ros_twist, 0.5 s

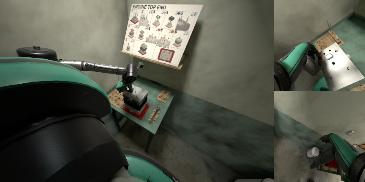R 378 -440 493, 0 0 -100, 100 0 0, 96, tips 15 -12 123, 21 106 124, 4 106 125, -13 107 122, -28 104 102. L 334 395 201, 15 -12 -98, 13 -98 14, 5, tips 17 -32 107, 18 -60 108, 6 -44 65, -10 -42 58, -22 -42 52. Base. Head 43 45. Camera 64 55 641, 51 48 -71, 68 -73 -1

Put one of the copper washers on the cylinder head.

right_twist: {linear: {x: 0.000, y: 0.000, z: 0.000}, angular: {x: 0.00, y: 0.00, z: 0.00}}
right_gripper: {position: 0.096}
right_thumb: {thumb_x: 0.000, thumb_y: 0.000, thumb_z: 0.000}
right_index: {index_x: 0.000, index_y: 0.000, index_z: 0.000}
right_middle: {middle_x: 0.000, middle_y: 0.000, middle_z: 0.000}
right_ring: {ring_x: 0.000, ring_y: 0.000, ring_z: 0.000}
right_little: {little_x: 0.000, little_y: 0.000, little_z: 0.000}
left_twist: {linear: {x: 0.000, y: 0.002, z: -0.011}, angular: {x: 0.06, y: -0.02, z: 0.00}}
left_gripper: {position: 0.000}
left_thumb: {thumb_x: 0.000, thumb_y: 0.000, thumb_z: 0.000}
left_index: {index_x: 0.000, index_y: 0.000, index_z: 0.000}
left_middle: {middle_x: 0.000, middle_y: 0.000, middle_z: 0.000}
left_ring: {ring_x: 0.000, ring_y: 0.000, ring_z: 0.000}
left_little: {little_x: 0.000, little_y: 0.000, little_z: 0.000}
cmd_vel: {linear: {x: 0.000, y: 0.000}, angular: {z: 0.000}}
head: {pan: 0.00, tilt: 0.00}
